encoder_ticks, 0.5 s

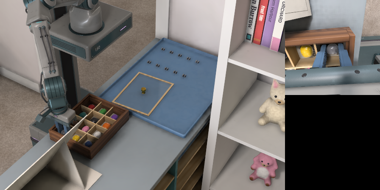R joints 80 61 35 75 -34 58 -131, 368 -533 30, 0 6 -100, -100 -2 0, 24. Torso joints 493. Base. Camera 1302 -1418 1291, -42 63 -65, 84 55 0
2961,2737,2448,2901,1660,2707,557,24,493,0,0,2048

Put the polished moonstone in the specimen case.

2964,2740,2451,2898,1662,2707,553,39,493,0,0,2048
